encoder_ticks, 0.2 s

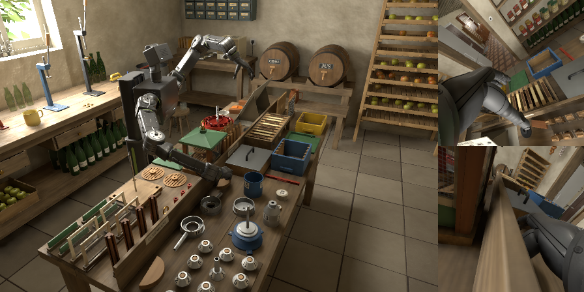R joints 66 62 -86 62 147 -63 -74, 525 -353 27, -12 37 -92, 59 77 24, 64, tips 13 1 104, 20 78 106, 5 78 105, -8 34 55, -18 33 50. L joints 147 19 -123 82 114 -68 53, 553 70 435, 0 0 -100, -100 0 0, 81, tips 13 10 103, 18 -89 104, 3 -90 105, -11 -90 102, -24 -88 86. Torso joints 694. Base. Camera 809 -1599 907, -21 86 -47, 97 23 -2
2801,2757,1066,2755,3721,1328,1206,64,13,1,104,20,78,106,5,78,105,-8,34,55,-18,33,50,3724,2262,647,2979,3350,1269,2648,81,13,10,103,18,-89,104,3,-90,105,-11,-90,102,-24,-88,86,694,0,0,2048

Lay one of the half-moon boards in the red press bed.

2788,2757,1088,2745,3718,1363,1232,64,13,1,104,20,78,105,5,78,105,-8,34,55,-18,33,50,3724,2262,647,2978,3350,1269,2647,81,13,10,103,18,-89,104,3,-90,105,-11,-90,102,-24,-88,86,694,0,0,2048
